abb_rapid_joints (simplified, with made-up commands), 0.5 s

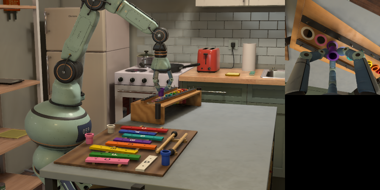R joints -8 11 106 -1 55 -70, 433 64 143, 0 0 -100, 18 98 0, 28, tips 0 -20 146, 19 11 146, -20 12 146. Torso joints 265. Base. Camera 1011 -1837 483, -33 93 -19, 94 33 -1
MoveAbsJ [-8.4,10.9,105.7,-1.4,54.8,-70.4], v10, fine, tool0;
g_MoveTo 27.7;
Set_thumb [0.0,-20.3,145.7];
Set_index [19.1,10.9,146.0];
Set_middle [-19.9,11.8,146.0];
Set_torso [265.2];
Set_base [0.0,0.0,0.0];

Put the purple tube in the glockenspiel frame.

MoveAbsJ [-8.0,11.9,107.5,-1.4,52.0,-70.7], v40, fine, tool0;
g_MoveTo 13.2;
Set_thumb [0.0,-13.9,143.4];
Set_index [10.0,6.6,142.0];
Set_middle [-10.3,7.2,142.0];
Set_base [-0.1,0.0,0.0];
